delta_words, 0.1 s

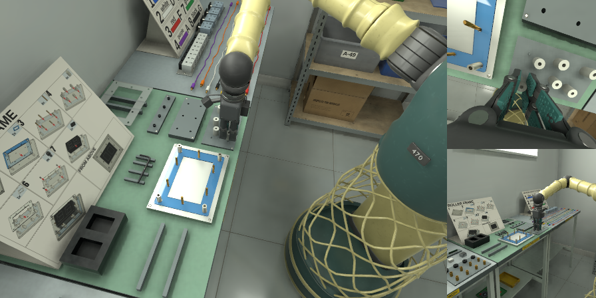R 60 660 604, 0 100 -1, 22 1 98, 14. Base. Camera 1568, 5 77 63, 100 -6 0

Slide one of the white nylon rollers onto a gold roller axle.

R left 2 up 37 near 5 tipaway 0 close 5 B500500500
